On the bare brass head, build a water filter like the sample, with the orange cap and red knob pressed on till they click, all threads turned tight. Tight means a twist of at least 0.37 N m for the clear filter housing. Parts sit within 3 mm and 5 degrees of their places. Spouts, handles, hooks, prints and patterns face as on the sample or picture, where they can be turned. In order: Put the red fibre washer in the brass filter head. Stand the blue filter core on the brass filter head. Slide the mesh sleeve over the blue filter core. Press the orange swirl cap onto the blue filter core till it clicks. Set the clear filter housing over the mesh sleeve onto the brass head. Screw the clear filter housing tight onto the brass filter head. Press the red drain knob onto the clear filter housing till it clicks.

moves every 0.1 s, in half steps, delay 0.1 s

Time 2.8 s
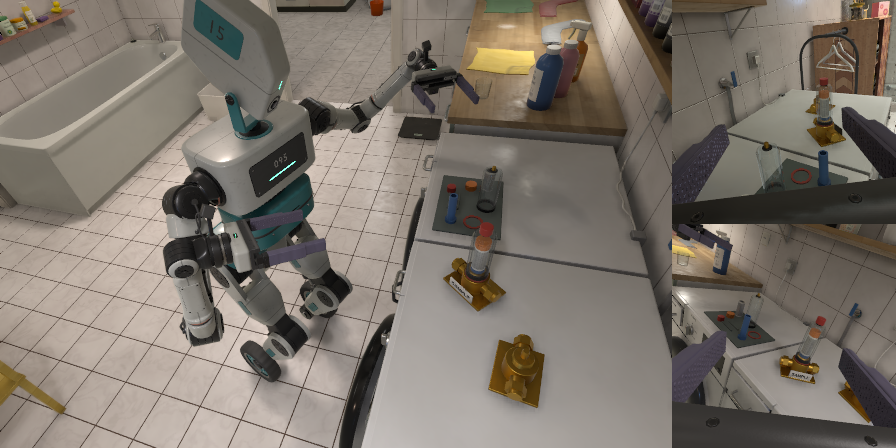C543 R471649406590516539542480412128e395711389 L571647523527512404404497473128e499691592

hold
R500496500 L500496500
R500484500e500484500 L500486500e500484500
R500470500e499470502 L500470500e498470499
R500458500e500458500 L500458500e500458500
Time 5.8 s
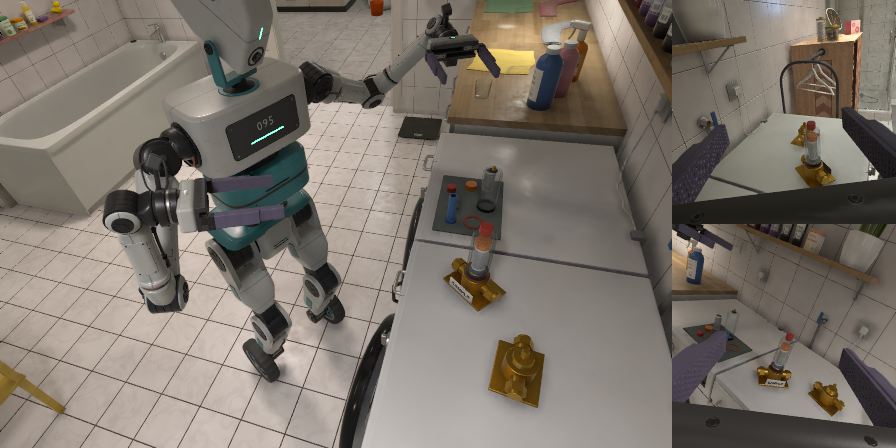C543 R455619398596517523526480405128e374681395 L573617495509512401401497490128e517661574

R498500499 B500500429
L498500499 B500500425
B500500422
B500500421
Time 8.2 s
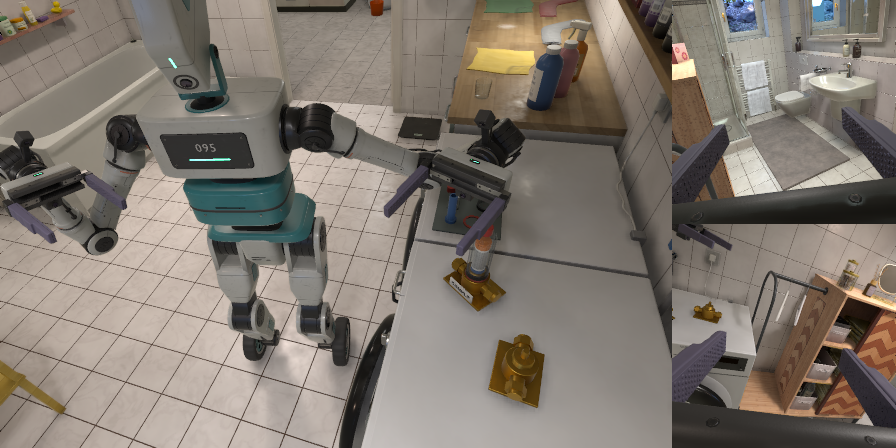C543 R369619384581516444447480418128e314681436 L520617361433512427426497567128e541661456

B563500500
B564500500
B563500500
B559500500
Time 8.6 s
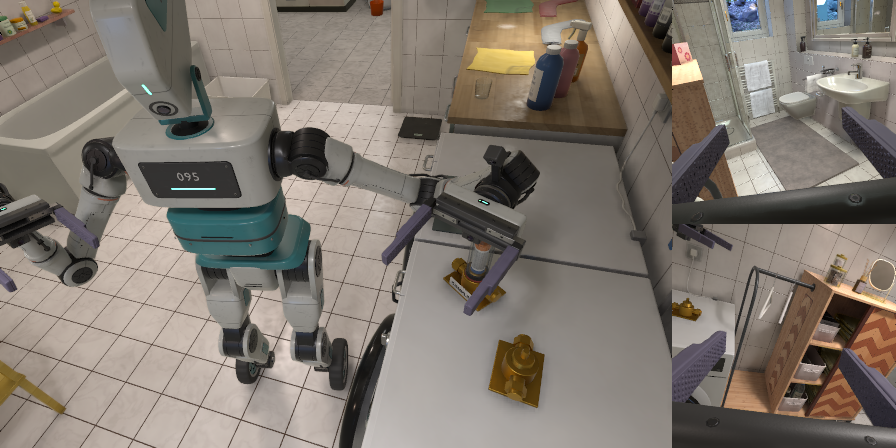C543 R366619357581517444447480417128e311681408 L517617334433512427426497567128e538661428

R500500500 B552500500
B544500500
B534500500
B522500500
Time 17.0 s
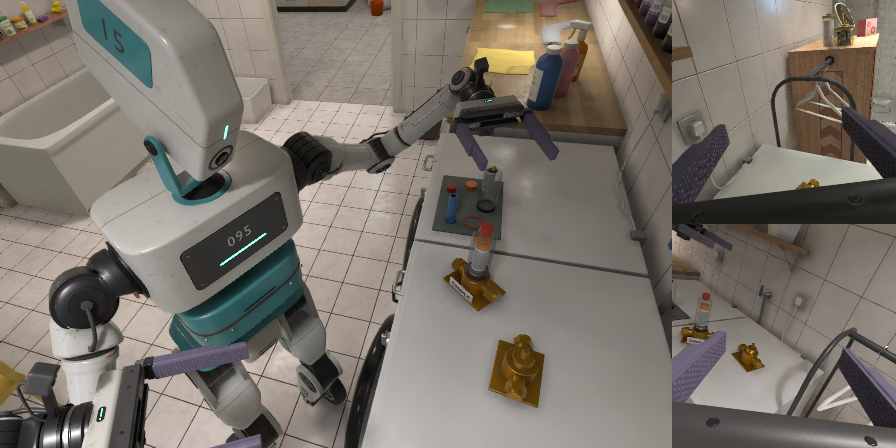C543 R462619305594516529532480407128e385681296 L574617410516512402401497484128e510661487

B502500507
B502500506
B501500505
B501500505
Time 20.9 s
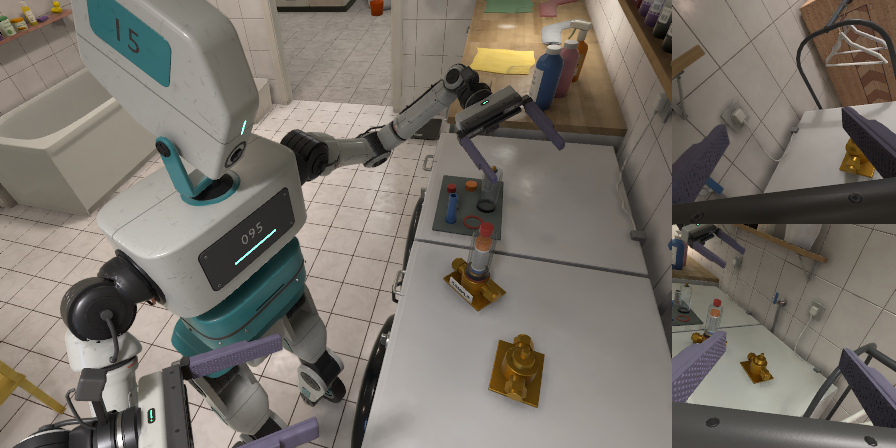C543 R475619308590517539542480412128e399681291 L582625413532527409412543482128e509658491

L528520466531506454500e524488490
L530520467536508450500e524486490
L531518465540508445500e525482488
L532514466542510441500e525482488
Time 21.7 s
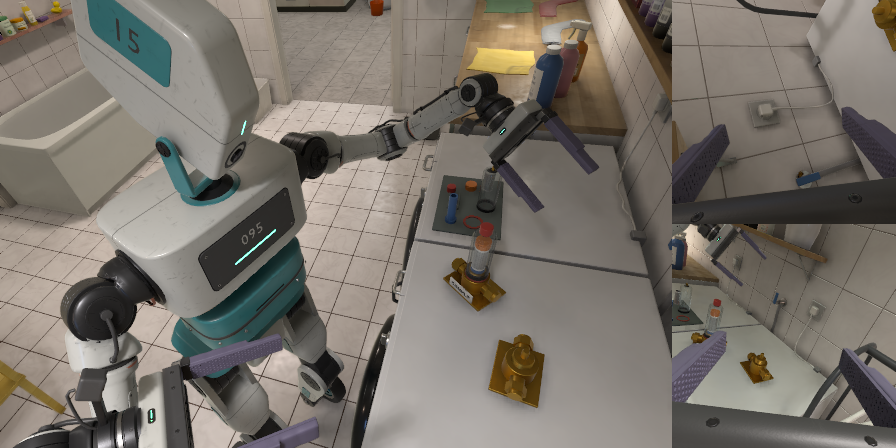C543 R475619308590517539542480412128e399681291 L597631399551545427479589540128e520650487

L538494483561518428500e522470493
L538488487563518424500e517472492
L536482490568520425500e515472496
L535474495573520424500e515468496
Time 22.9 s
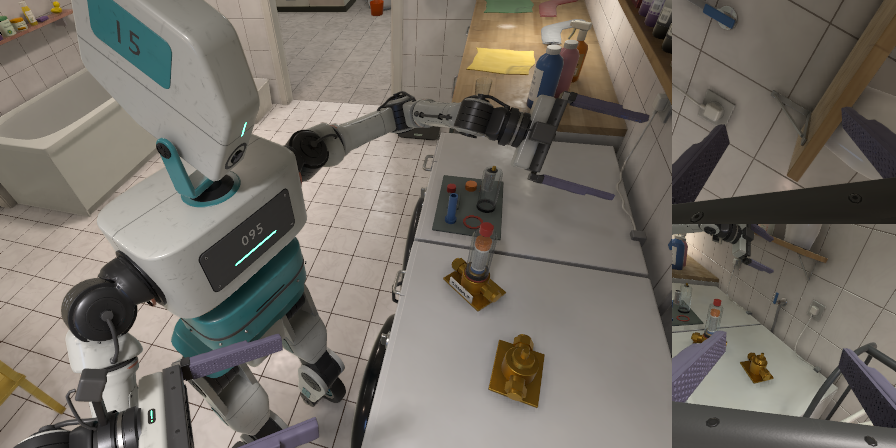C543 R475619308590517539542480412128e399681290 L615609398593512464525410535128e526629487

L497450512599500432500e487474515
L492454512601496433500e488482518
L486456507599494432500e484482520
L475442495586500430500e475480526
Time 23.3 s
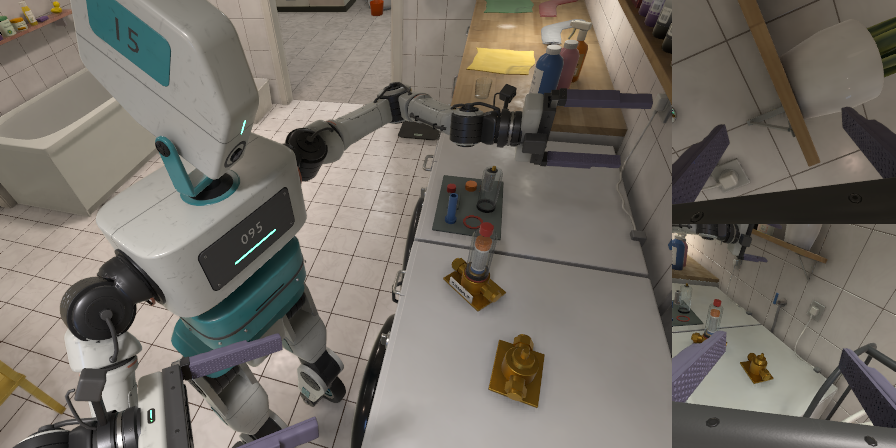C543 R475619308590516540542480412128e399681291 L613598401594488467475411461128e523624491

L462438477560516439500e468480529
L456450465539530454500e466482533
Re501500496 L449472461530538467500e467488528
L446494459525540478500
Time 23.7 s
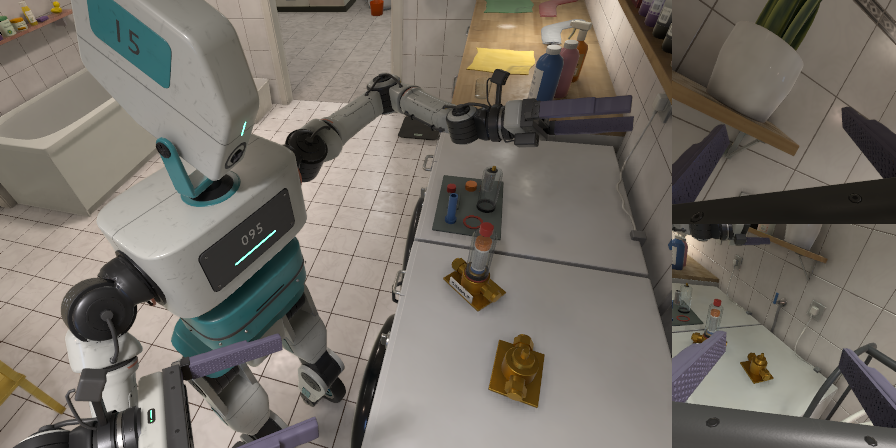C543 R475619308590517539542480412128e399681290 L604588394577471443438445443128e516620497

L441514458522542488500
L444544457525542502500
L450564466529538510500
L457580481533532515500e481494514
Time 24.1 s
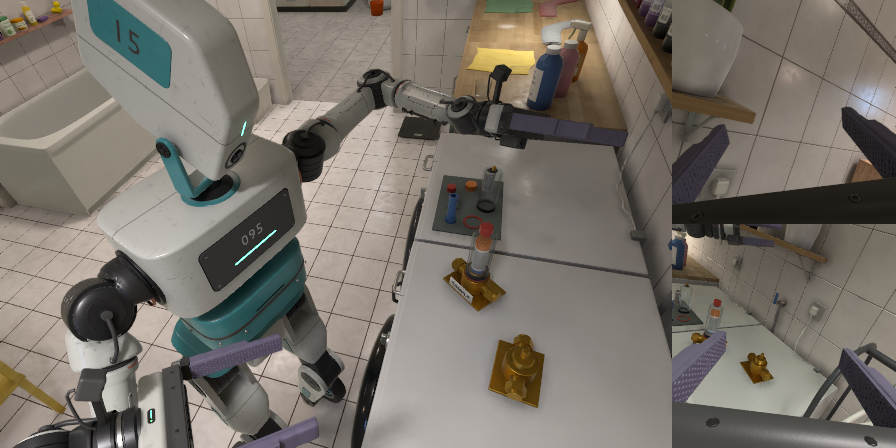C543 R475619308590517540542480412128e399681290 L592596386556483419422456456128e511619501

L467596499536524522500e482494512
L477610516540516527500e482498512
L485616533543510529500e483498510
L491620552545502530500e484498509
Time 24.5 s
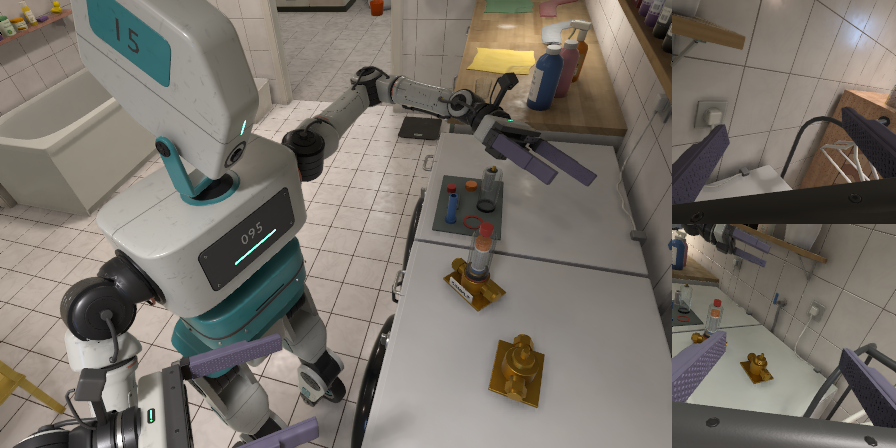C543 R475619308590516540542480412128e399681291 L587619389544517412424454453128e507618503

L497616568544494532500e484500509
L501610580544488532500e484498509
L503604592542482531500e486496507
L504594602540478530500e486494507
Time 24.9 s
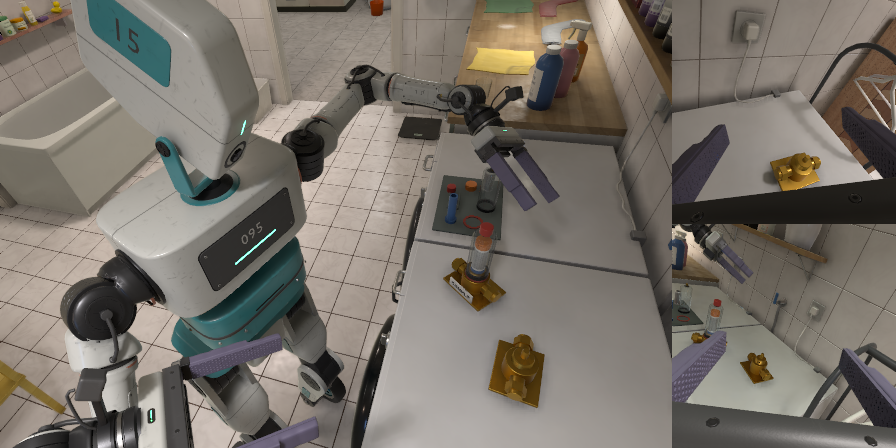C543 R475619308590516540542480412128e399681291 L587643406543553427440457433128e503617505

L502584608539474529500e489498505
L501572612537472527500e488502507
L499562613535470524500e489500505
L498552610533468520500e489498505
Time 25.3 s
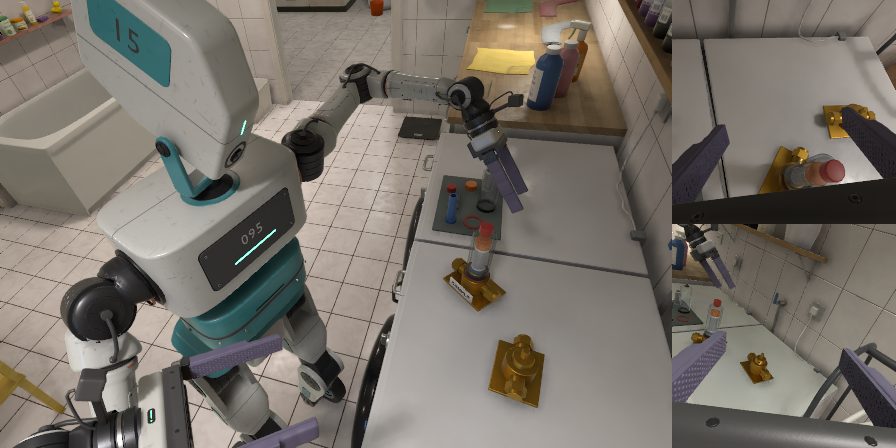C543 R475619308590517540542480412128e399681291 L587659430542578454464468412128e500617507

L494542605529468517500e489498505
L492532601526470515500e493502503
L491524593524470514500
L489518584521472512500
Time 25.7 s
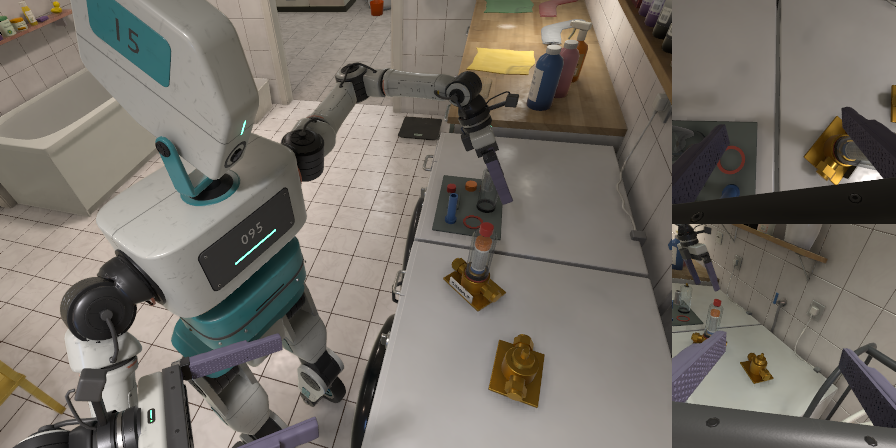C543 R475619308590517540542480412128e399681291 L586667452540590481489484402128e498617508

L488514574518476510500e493498503
L490510565517478507500e496504502
L490506554514482505500e497500501
L491504542511486505500e497498501
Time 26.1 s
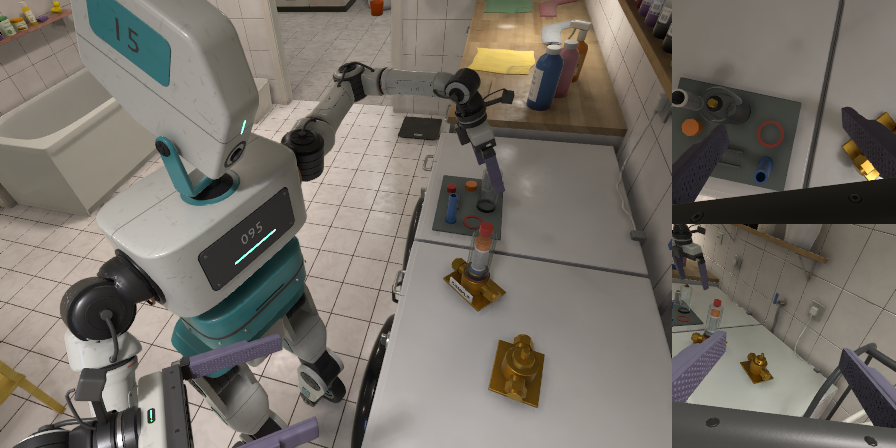C543 R475619308590516540542480412128e399681291 L583669467536593498506495400128e496617508

L493502532508488503500
L495502521506492502500
L498500511503496502500
hold
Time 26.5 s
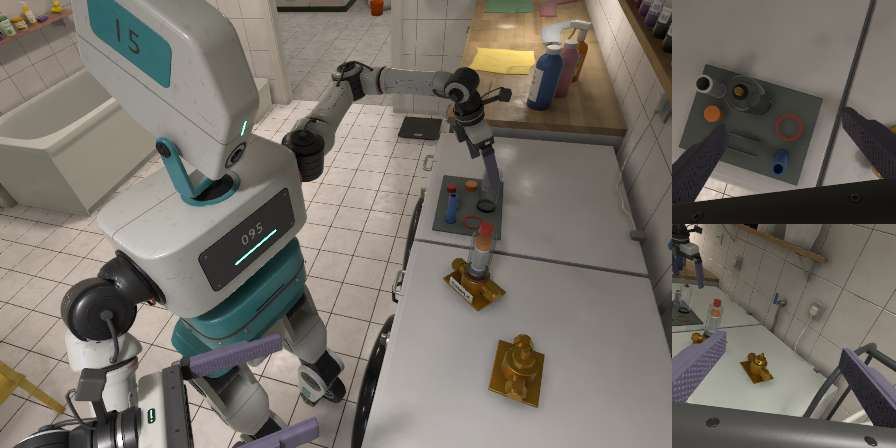C543 R475619308590517540542480412128e399681290 L582669472534594505513500401128e496616508

hold
L500518500
L500540500
L500562500
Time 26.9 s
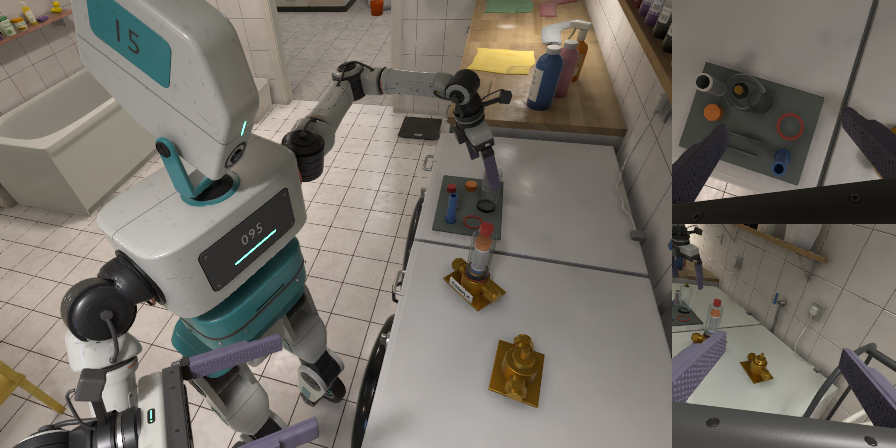C543 R475619308590517540542480412128e399681290 L582673472534594505513500401128e496616508

L500578500e496502502
L500590500e499504502
L501594498498500499460e506506499
L499590497500500500460
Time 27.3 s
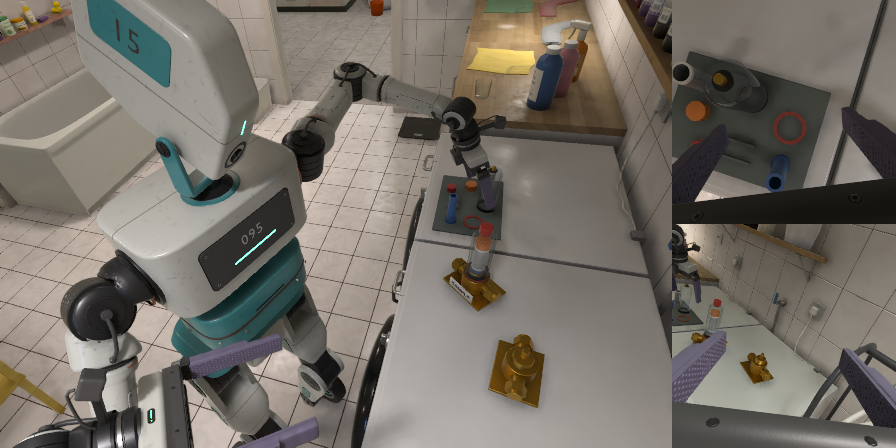C543 R475619308590517540542480412128e399681291 L582692472534594504513500401128e496617508

L501578496500500500460
L501560496500500500460
L501542498
L500522500
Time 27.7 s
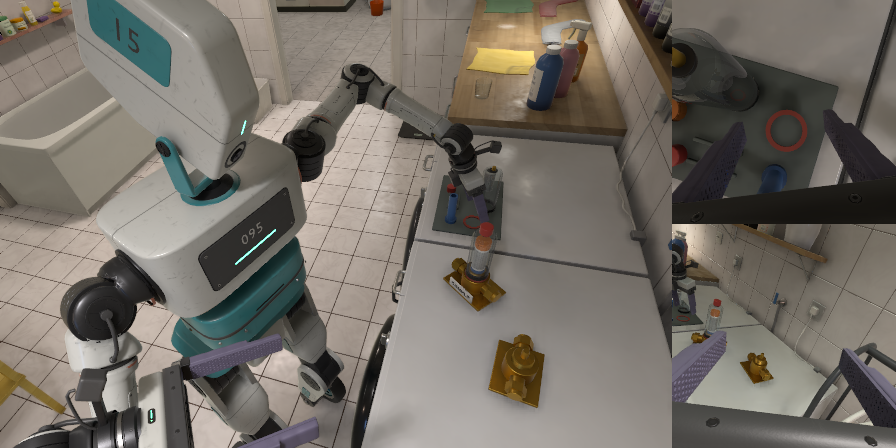C543 R475619308590517540542480412128e399681291 L582706471534594505513500401088e500617507

hold
hold
hold
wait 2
L500514500500500500493
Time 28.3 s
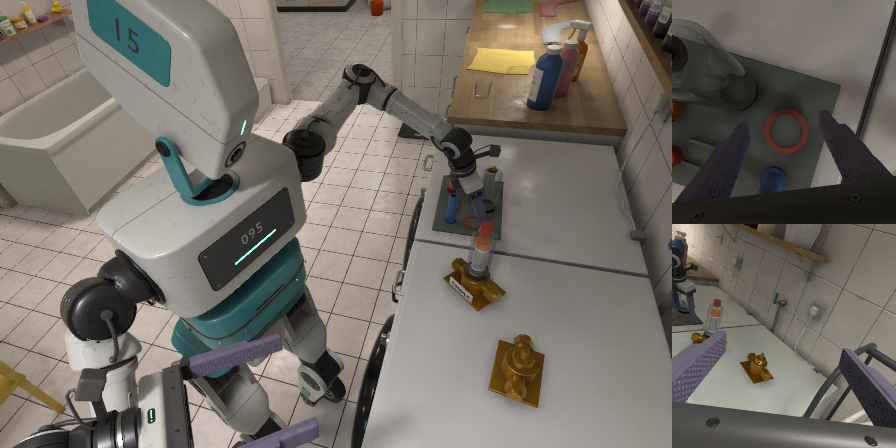C543 R475619308590517540542480412128e399681291 L582707471534594504513500401078e500617507

L500530500
L500538500
L500534500
L498528499
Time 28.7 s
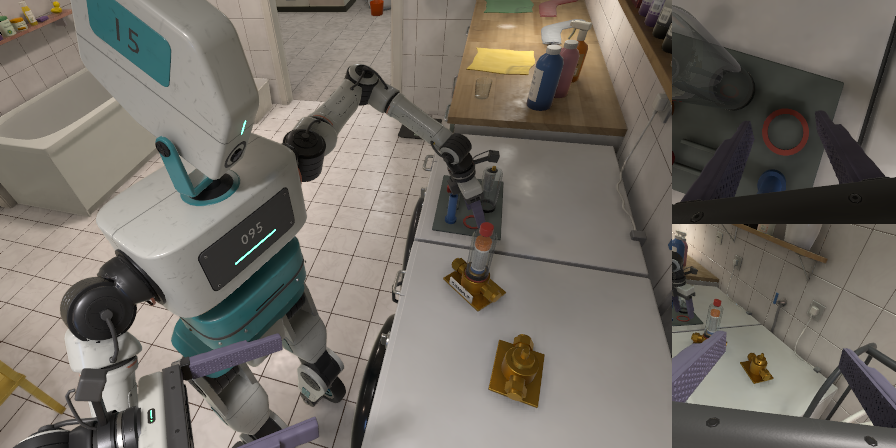C543 R475619308590517540542480412128e399681291 L582713471534594504513500401071e503618505

L500520500
L500510500
L500508500500502500500
hold
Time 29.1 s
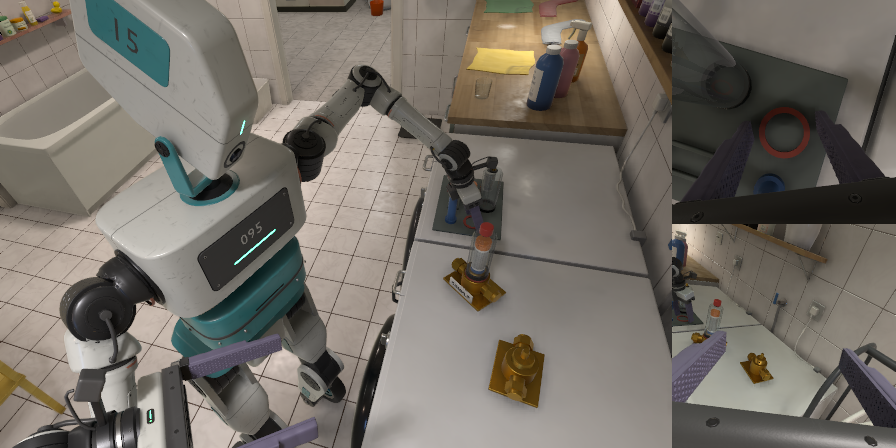C543 R475619308590516540542480412128e399681291 L582716471534594504513500401071e504618505

L500508500500500500481
hold
hold
hold
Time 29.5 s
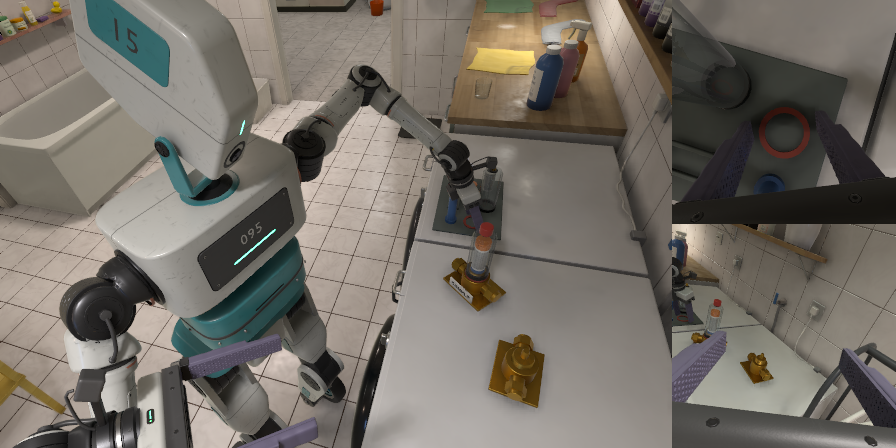C543 R475619308590516540542480412128e399681291 L582716471535594505513500401055e504618505

L499508502
hold
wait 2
L500488500499506502500
L499464497499510502500
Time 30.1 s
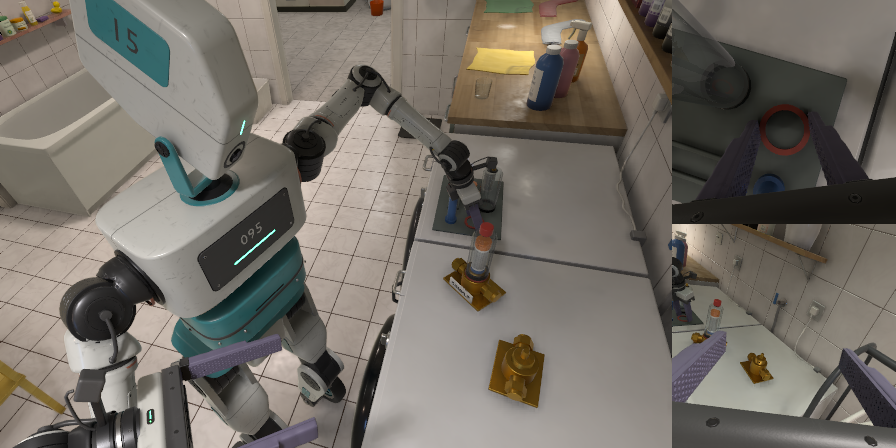C543 R475619308590516540542480412128e399681291 L582715471534594504511500401055e503618505

L505432489500516500500
L507412478501520498500e475500512
L512406465500524500500
L516410451500526500500
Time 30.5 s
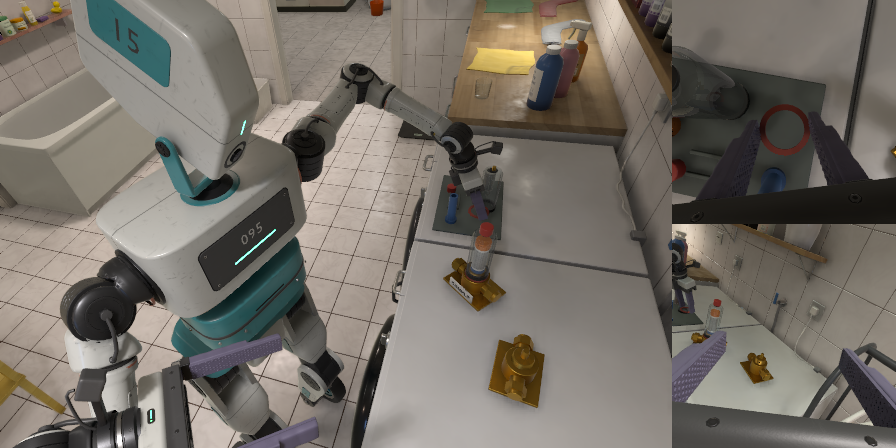C543 R475619308590516540542480412128e399681291 L584698466535594499497500400055e499617507

L523420434500528500500
L527432421500528500500
L529446411500526500500
L529458404500524500500
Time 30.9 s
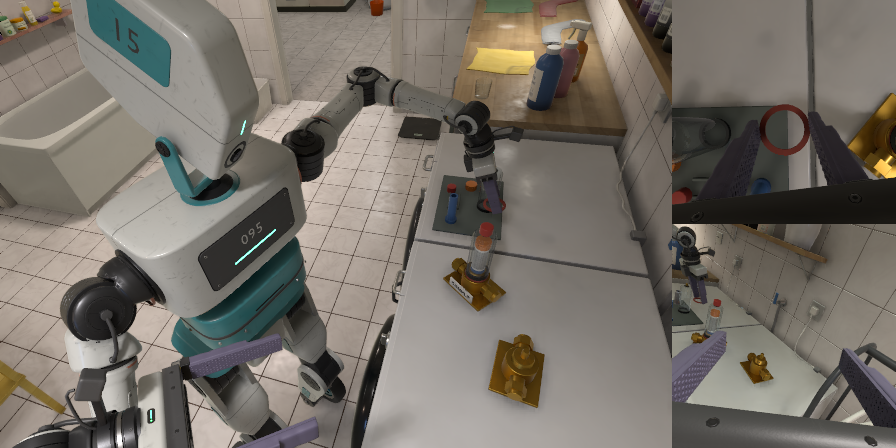C543 R475619308590516539542480412128e399681291 L589682450534594492476500403055e508619503

L527470400500522500500
L523480395500520500500
L520488393500520500500
L513494391500520500500
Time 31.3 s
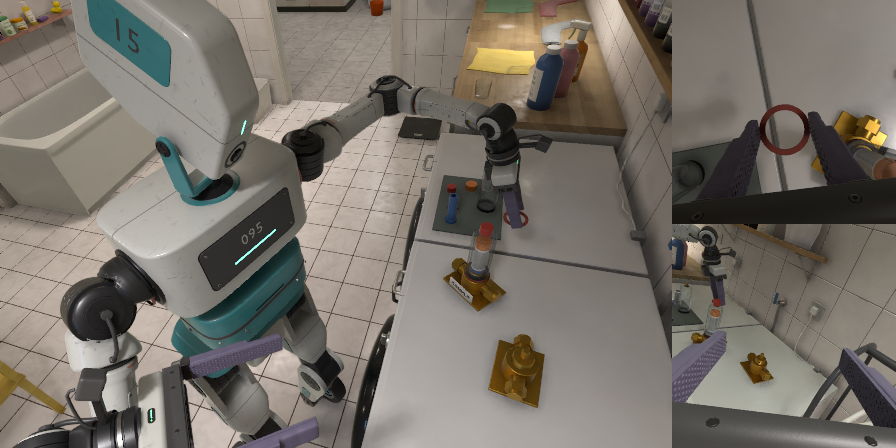C543 R475619308590517539542480412128e399681291 L594677427531594487461500408055e523623491

L506500391498518499500
L501504392498516499500e548508440
L492508393498514499500e544502438
L485510393498512499500e540508433
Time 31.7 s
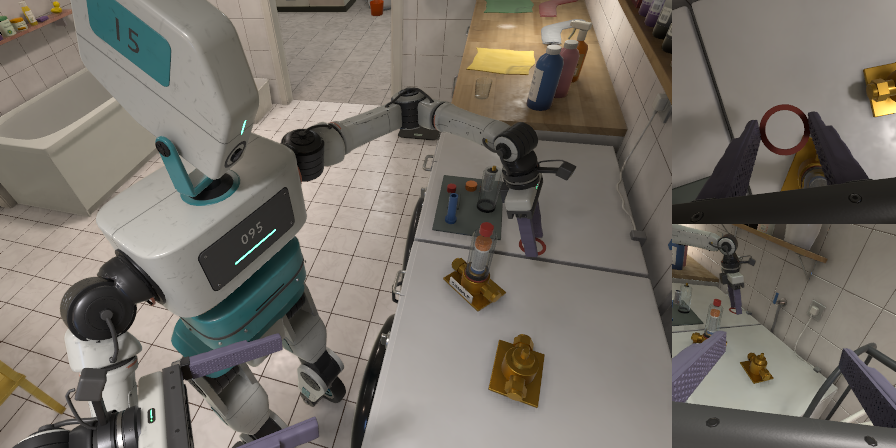C543 R475619308590517539542480412128e399681291 L594678403529594483450500414055e534625478

L480510394500512500500e536512433
L474514396500514500500e533510430
L469514397498514499500e526506436
L466516397498514499500
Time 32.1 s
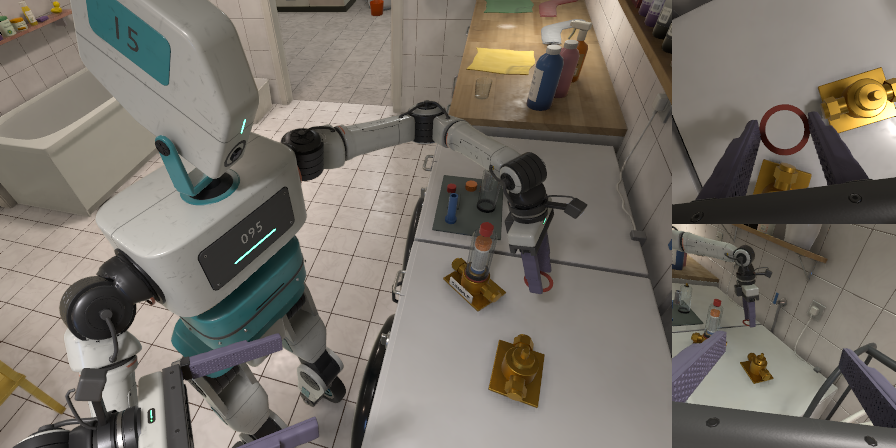C543 R475619308590517539542480412128e399681291 L589681380528594480441500419055e541627463

L463518400500518500500
L460524403500522500500
L461530411498524499500
L466534426498526499500
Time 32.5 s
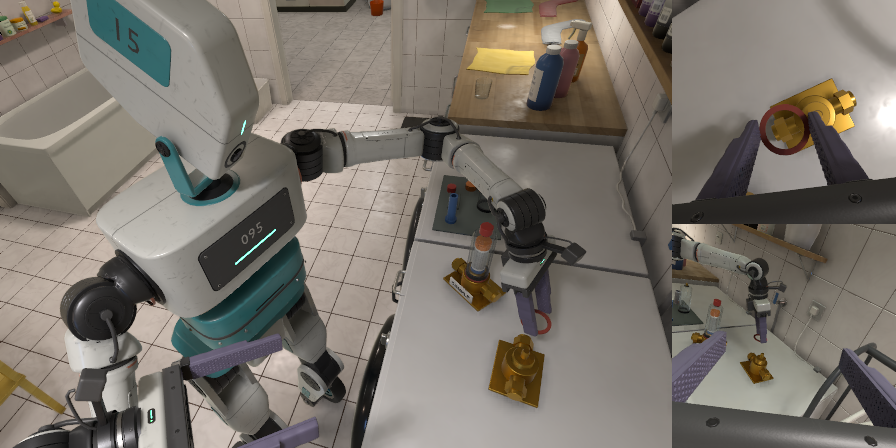C543 R475619308590517539542480412128e399681291 L580686359525594476430500429055e544630448

L478532454500522500500
L490524479499516502500
L496512495
L500502500498502499500
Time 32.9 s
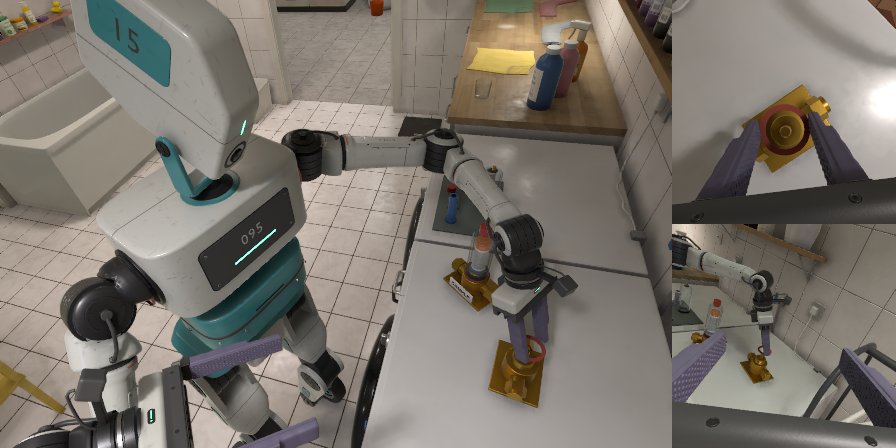C543 R475619308590517539542480412128e399681291 L577691353521594473421500438055e545632444

hold
hold
L498502503
L496504507
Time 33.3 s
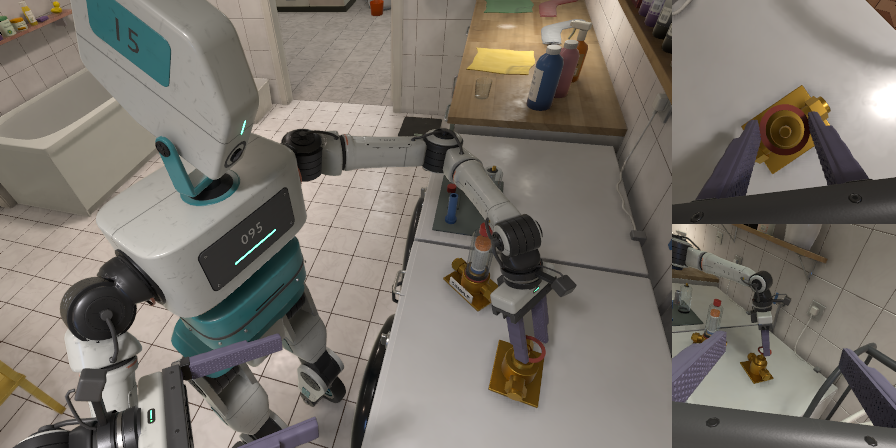C543 R475619308590517540542480412128e399681291 L577691353522594472421500438055e545632444

L496510507
L498514503
L500526500
L500536500
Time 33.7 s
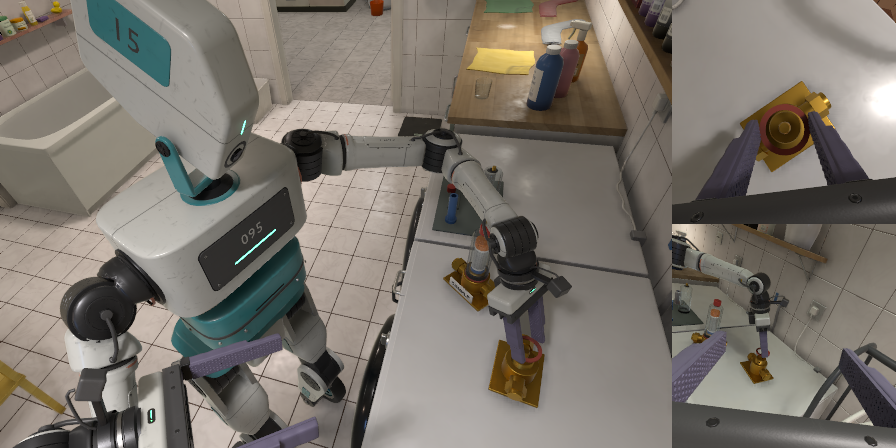C543 R475619308590516540542480412128e399681291 L577695354522594473422500438055e544633445

L500534500
L500524500
L500520500
L500520500
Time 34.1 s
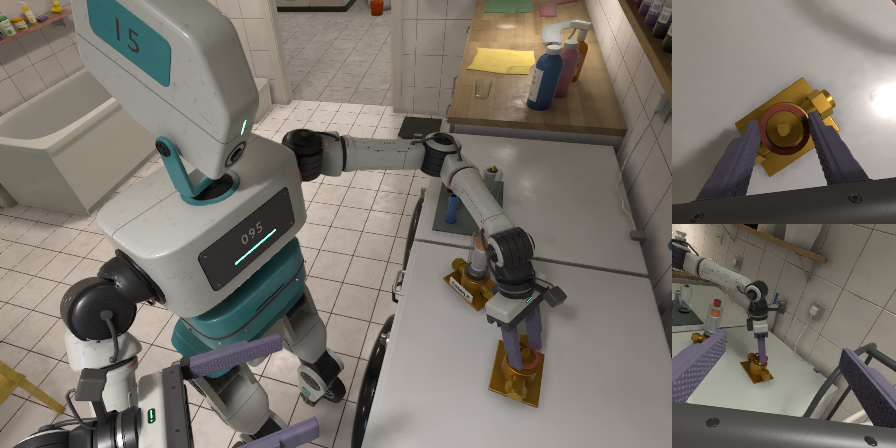C543 R475619308590516540542480412128e399681291 L577701354522594472421500438055e544636445

L500522500
L500520500
L499512502
hold
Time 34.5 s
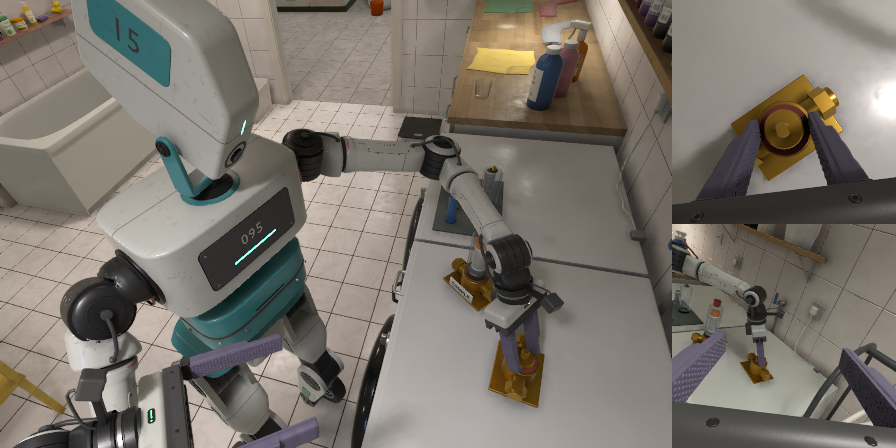C543 R475619308590517540542480412128e399681291 L577704354522594472421500438055e544637445

hold
L500502500502502501518
hold
L500502500500500500500
hold
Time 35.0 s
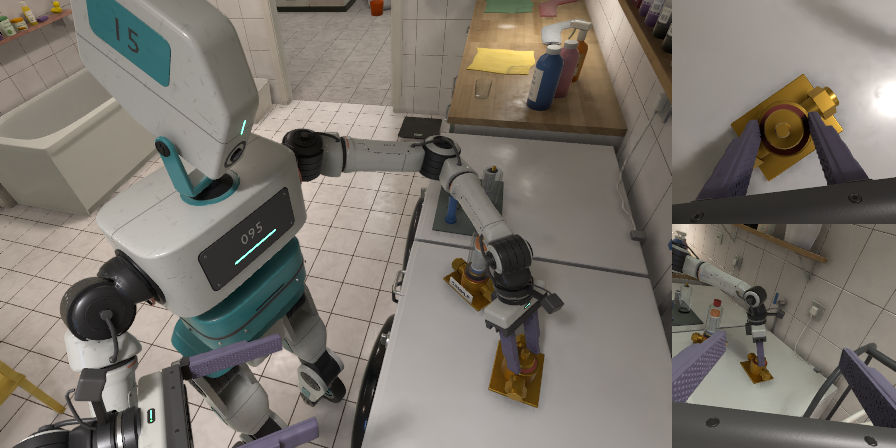C543 R475619308590516540542480412128e399681291 L577704354521594473421500439067e544637445

L500500500
hold
L500488500500498500500
L500470500500496500500
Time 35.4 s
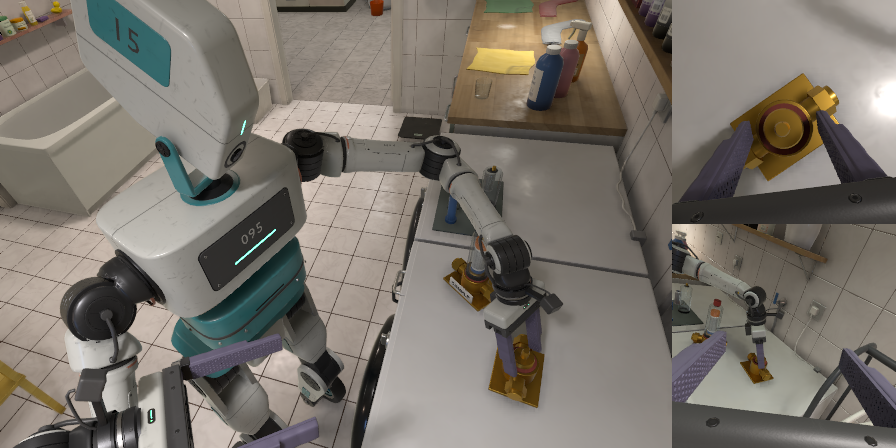C543 R475619308590517540542480412128e399681291 L577704354521594473421500438073e544637445

L502444501500492500500
L501422506498490499500
L500406514499486497500e504460512
L500400524499484497500e504452512
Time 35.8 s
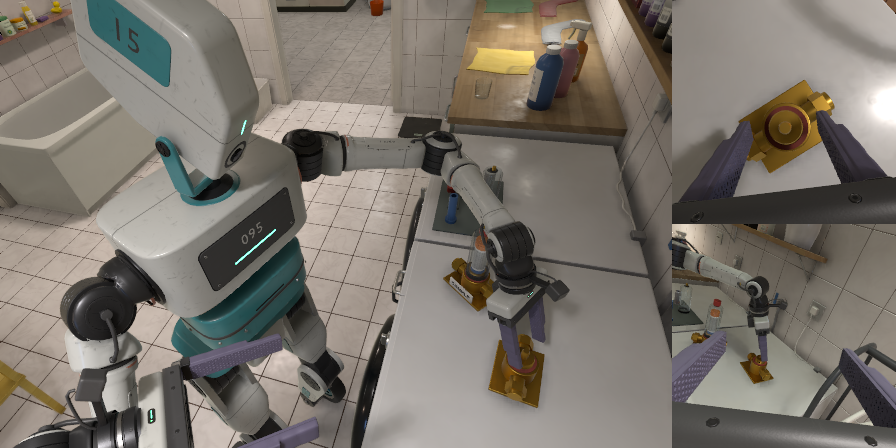C543 R475619308590516540542480412128e399681291 L577691355524593473425500433073e544631447

L498400535500482500500
L497406547500482500500
L496414560499482497470
L496422574499480497500
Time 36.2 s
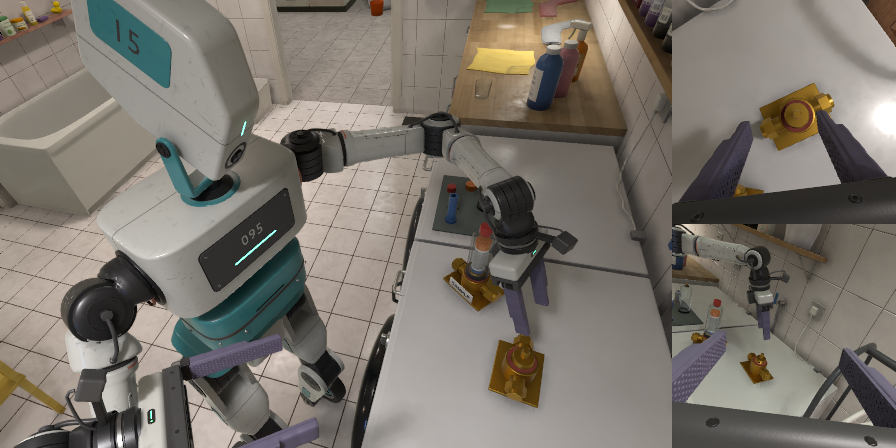C543 R475619308590516540542480412128e399681290 L576669363529593476435501424073e544623453

L493434585498480499500
L493446592500482500500
L493460599501482498500
L493470604501484498500
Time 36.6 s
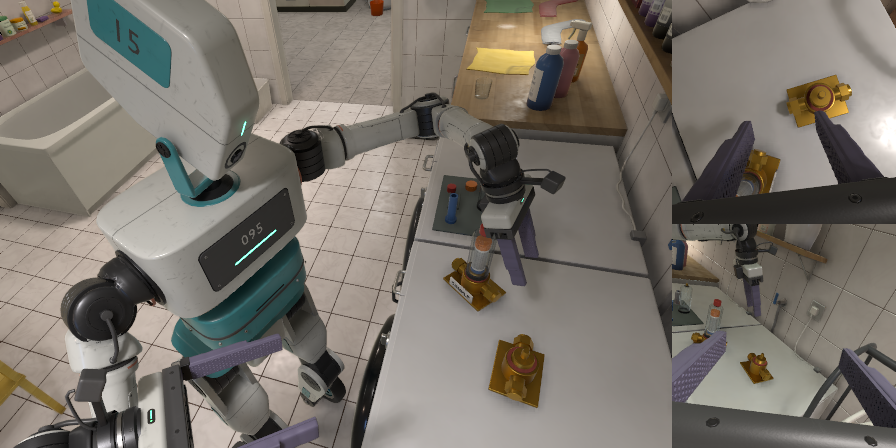C543 R475619308590516540542480412128e399681290 L575656382534592480447501415047e539619468

L492480605500484500500
L490488607500486500500
L490494607500486500500
L490500607500486500500
